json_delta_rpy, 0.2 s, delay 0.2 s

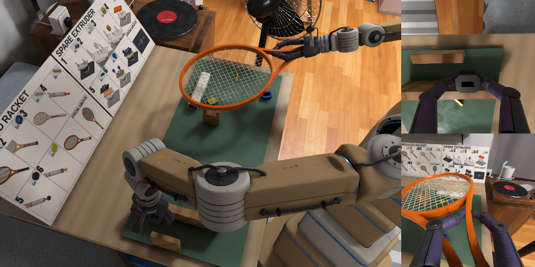R 556 -71 163, 70 63 -35, 67 -74 0, 5, tips 0 -10 145, 0 12 146. L 346 603 75, 1 0 -100, 81 59 1, 35, tips 0 26 146, 0 -26 146. Base. Camera -3 726 975, 45 -36 -82, -62 -78 0

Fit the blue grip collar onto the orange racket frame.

{"right": {"grip": 0.00}, "left": {"position": {"x": 10.9, "y": -49.6, "z": 10.2}, "rotation": {"roll": 0.0, "pitch": 0.2, "yaw": -14.3}, "grip": 0.16}}
